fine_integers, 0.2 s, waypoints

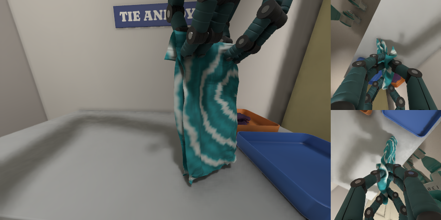R 404 -79 247, 9 20 -98, -83 -52 -18, 0, tips 0 -10 147, 12 6 148, -12 7 148. L 361 -8 247, 22 -3 -98, 83 53 17, 0, tips 0 11 146, 12 -7 147, -12 -6 147. Base. Head 6 17. Camera 195 9 206, 95 10 -29, 10 -99 0
40442,-7899,24690,-25658,13953,278,0,0,-1033,14688,1151,587,14791,-1151,693,14783,36117,-815,24726,14317,25589,1173,35,0,1077,14617,1152,-705,14695,-1151,-631,14722,0,0,0,1018,2980

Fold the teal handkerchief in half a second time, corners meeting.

41702,-7103,23250,-25617,13941,341,0,0,1083,13678,1152,-1065,13989,-1152,-886,14011,37322,-10,23303,14313,25594,1148,0,0,-678,13762,1151,629,14021,-1152,709,14094,9,7,0,1018,2980
